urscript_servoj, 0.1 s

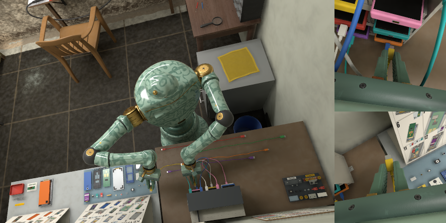R joints 145 65 -132 138 -151 108 -106, 457 -352 216, 50 -40 -77, -62 -79 1, 14. L joints 113 -9 -119 89 -140 64 -101, 541 -132 94, 60 -23 -76, -37 -93 0, 11. Torso joints 263. Base. Camera 727 -106 1577, -41 3 -91, 48 86 -18
servoj([2.5348, 1.1275, -2.2970, 2.4092, -2.6286, 1.8787, -1.8478]) # right
rq_move(223) # right
servoj([1.9713, -0.1515, -2.0844, 1.5470, -2.4491, 1.1100, -1.7706]) # left
rq_move(230) # left
set_torso([0.263])
set_base([0.000, 0.000, 0.0000])

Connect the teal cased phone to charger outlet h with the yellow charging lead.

rq_move(255) # right
servoj([1.9696, -0.1494, -2.0844, 1.5383, -2.4437, 1.1037, -1.7785]) # left
rq_move(255) # left
set_base([0.000, 0.000, 0.0003])
